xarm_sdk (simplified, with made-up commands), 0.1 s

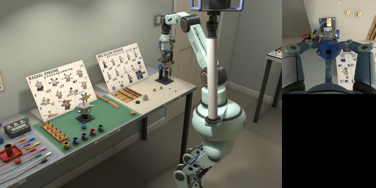R 453 -395 1048, 1 -1 -100, 79 61 0, 49, tips 0 -35 140, 28 15 136, -28 14 136. Base. Camera -357 1651 1871, 39 -79 -48, -89 -45 2
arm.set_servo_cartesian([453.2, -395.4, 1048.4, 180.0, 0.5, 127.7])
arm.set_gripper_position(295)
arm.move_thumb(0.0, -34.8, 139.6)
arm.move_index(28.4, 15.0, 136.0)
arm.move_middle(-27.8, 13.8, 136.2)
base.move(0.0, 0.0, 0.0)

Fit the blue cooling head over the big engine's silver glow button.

arm.set_servo_cartesian([453.2, -395.4, 1045.4, 179.9, 0.6, 127.9])
arm.set_gripper_position(208)
arm.move_thumb(0.0, -25.2, 136.3)
arm.move_index(20.5, 7.1, 132.1)
arm.move_middle(-19.9, 10.8, 133.3)
base.move(0.1, 0.1, 0.0)
